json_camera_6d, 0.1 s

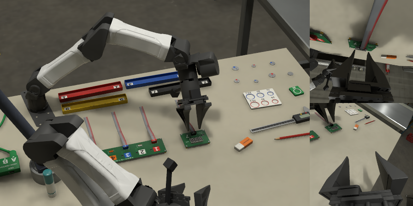R 101 215 1316, 61 -13 78, 78 -3 -62, 75. L 119 73 1600, 18 98 0, 96 -18 20, 34. Camera 1149, -1 -75 -66
{"right": {"position": [0.101, 0.215, 1.316], "rotation": [-0.106, -0.991, -0.080, 0.782, -0.033, -0.623], "gripper": 0.075}, "left": {"position": [0.119, 0.073, 1.600], "rotation": [-0.197, 0.034, 0.980, 0.964, -0.175, 0.200], "gripper": 0.034}}

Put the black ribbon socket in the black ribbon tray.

{"right": {"position": [0.101, 0.215, 1.316], "rotation": [-0.106, -0.991, -0.080, 0.782, -0.033, -0.623], "gripper": 0.075}, "left": {"position": [0.119, 0.081, 1.606], "rotation": [-0.196, 0.033, 0.980, 0.964, -0.174, 0.199], "gripper": 0.034}}
